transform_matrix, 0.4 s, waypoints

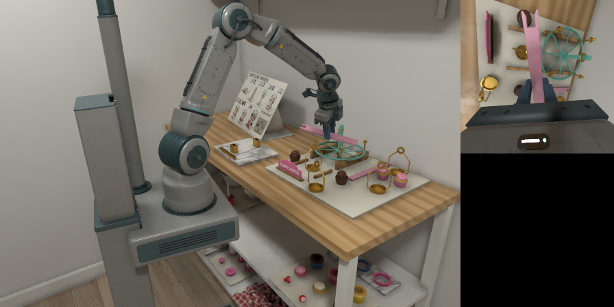R 604 80 1034, 26 21 -94, 86 40 33, 23. Base. Camera -108 -881 1464, 30 87 -39, 94 -35 -5
matrix: -0.447 0.855 0.263 0.604 0.891 0.400 0.214 0.080 0.078 0.330 -0.941 1.034; gripper: 0.023
base: 0.000 0.000 0.000

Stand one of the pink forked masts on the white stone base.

matrix: -0.879 0.474 -0.042 0.568 0.432 0.832 0.348 0.125 0.200 0.288 -0.936 1.024; gripper: 0.000
